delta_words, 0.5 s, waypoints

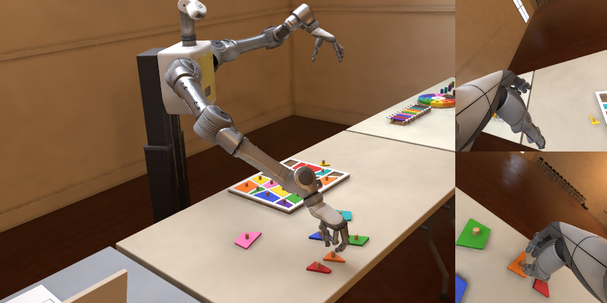R 280 837 1314, 0 100 0, 72 0 -69, 24, tips 15 31 134, 25 71 135, 7 70 135, -11 44 71. L 431 415 2220, 0 100 0, -97 0 24, 104, tips 9 10 133, 25 -112 135, 7 -113 135, -11 -113 131. Base. Camera 892, -2 35 93, 100 7 0

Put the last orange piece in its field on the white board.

R right 1 down 17 away 2 tipaway 0 close 10t501505500i500495500m500493500r500500501 L right 0 tipaway 0 B500500500
